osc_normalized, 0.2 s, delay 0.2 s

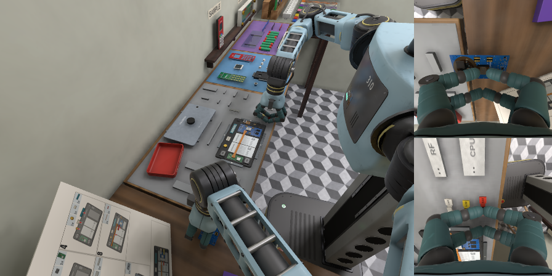R 306 -162 -2, 1 8 -100, -99 11 0, 0, tips 19 -7 109, 19 7 109, -19 6 108, -19 -6 108. L 416 303 31, 14 -1 -99, 12 99 1, 8, tips 19 12 109, 19 -12 109, -19 -6 107, -19 6 107. Base. Camera 318 499 586, 24 -64 -73, -95 -30 -5

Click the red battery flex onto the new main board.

[0.048, 0.096, 0.061, 0.000, 0.000, 0.000, 1.00, 0.000, 0.000, 0.000, 0.000, 0.000, 0.000, 0.000, 0.000, 0.000, 0.000, 0.000, 0.000, 0.000, 0.000, 0.000, 0.000, 0.000, 0.000, 1.00, 0.000, 0.000, 0.000, 0.000, 0.000, 0.000, 0.000, 0.000, 0.000, 0.000, 0.000, 0.000, 0.000, 0.000, 0.000]
